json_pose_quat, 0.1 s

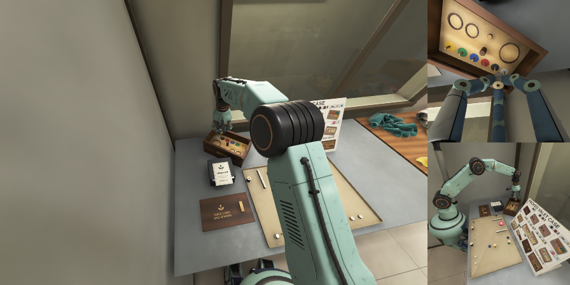R 613 225 140, 13 0 -99, 43 90 6, 14, tips 0 -16 146, 13 7 146, -13 7 146. Base. Camera 51 217 665, 66 6 -75, 9 -100 0
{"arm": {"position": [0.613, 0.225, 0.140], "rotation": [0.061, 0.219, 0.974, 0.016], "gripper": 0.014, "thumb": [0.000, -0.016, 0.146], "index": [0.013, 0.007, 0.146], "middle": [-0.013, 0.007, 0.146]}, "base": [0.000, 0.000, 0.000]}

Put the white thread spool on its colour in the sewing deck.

{"arm": {"position": [0.638, 0.242, 0.124], "rotation": [0.079, 0.120, 0.989, 0.020], "gripper": 0.000, "thumb": [0.000, -0.008, 0.143], "index": [0.003, 0.002, 0.140], "middle": [-0.004, 0.001, 0.142]}}
